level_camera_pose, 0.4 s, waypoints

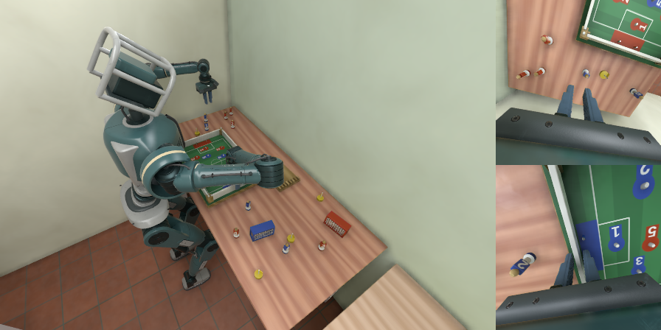R -47 873 709, 0 100 0, -53 0 85, 19. L -228 720 1234, 1 100 -1, -81 0 -59, 19. Base. Camera 925, 1 72 70, 100 -1 0
R488718427500600500447500585019 L443680558501600499419500441019 B500500500

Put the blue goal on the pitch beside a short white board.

R490708425500600500448500585019
